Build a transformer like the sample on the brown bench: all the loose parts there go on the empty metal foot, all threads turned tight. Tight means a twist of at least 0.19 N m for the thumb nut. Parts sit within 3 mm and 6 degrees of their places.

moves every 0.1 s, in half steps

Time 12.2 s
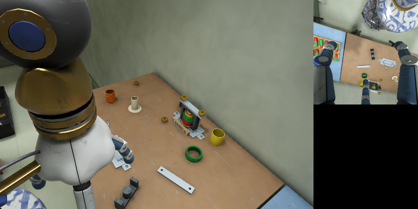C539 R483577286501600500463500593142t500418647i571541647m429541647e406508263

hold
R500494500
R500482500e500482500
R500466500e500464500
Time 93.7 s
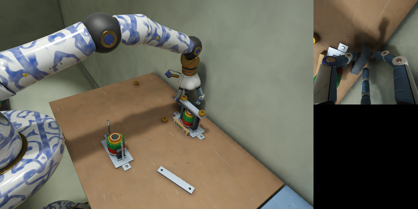C539 R544636421512599507582486556050t500466647i528517646m472516646e471551373

Rt500499500
Ri501500500
Rt500507500i495497500m504498501
Rt500504502i497498501m503498501
Rt500504502i497498501m503498501
Rt500504502i496498501m504497501
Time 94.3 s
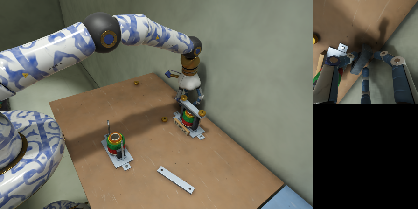C539 R544636421512599507582486556045t500470648i527515648m473515648e471551373

Rt500507500i495497500m505497500
Rt500508500i495497500m505497500
Rt500509499i494496499m506497499
Rt500510498i494496499m506497499
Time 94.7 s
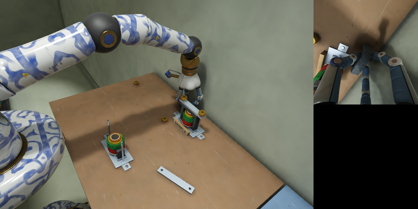C539 R544636421512599507582486556035t500476649i522513648m478513648e471551373

Rt500512496i494495498m506496498
Rt500514495i495495498
Rt500515493m504495498
Ri496495498
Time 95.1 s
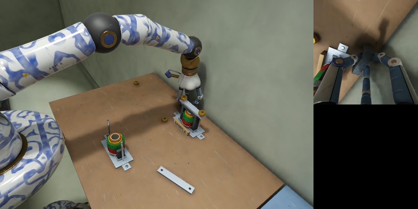C539 R544636421512599507582486556032t500479649i521514648m479515648e471551373

Rt500515494i497495499m503495499
Rt500514494
R497500503
R492500509
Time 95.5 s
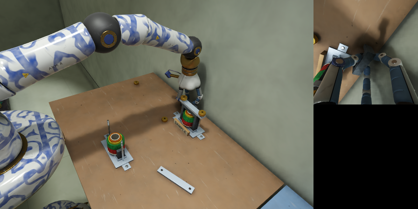C539 R543636421512599507582486556033t500481648i521516649m479516649e471551373

R487500519
R481500527
R475500535
R470500539
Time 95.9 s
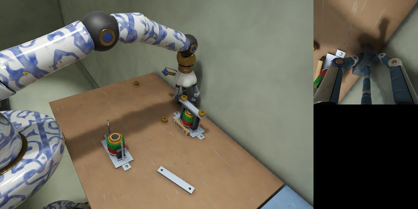C539 R541636425512599507582486556033t500481648i521517649m479516649e469551376

R463500535
R457498524
R459498511
R466498498
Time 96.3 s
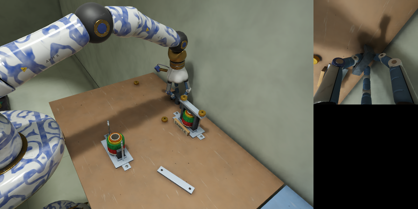C539 R532636432512599507582486556032t500481648i521517649m479516649e465546379

R475498493
R483498493
hold
hold
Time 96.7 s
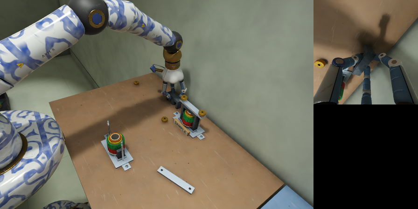C539 R528636431512599508582486556032t500481648i521517649m479516649e463541378

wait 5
R500496500
hold
hold
hold
Rt500503499i499496499m502497499
